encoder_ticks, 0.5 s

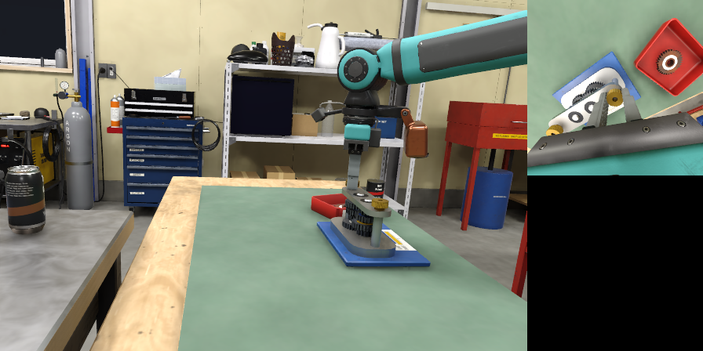R joints 59 10 93 0 78 161, 416 -594 921, 0 0 -100, -65 -76 0, 25. Camera 951 54 1098, -44 -87 -21, -90 44 5
2721,2157,3101,2048,2934,3882,25

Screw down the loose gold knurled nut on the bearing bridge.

2720,2156,3102,2047,2930,3962,36
